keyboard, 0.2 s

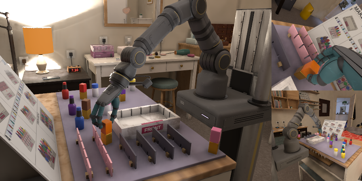R -81 299 589, -6 100 -1, -70 -5 -71, 32, tips 12 20 104, 18 65 106, 3 65 106. Base. Camera 377, 1 32 95, 100 -2 0

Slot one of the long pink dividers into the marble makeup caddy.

> r17 s2 x1 thumb 1 -3 0 index -1 -3 -1 middle 0 -3 -1
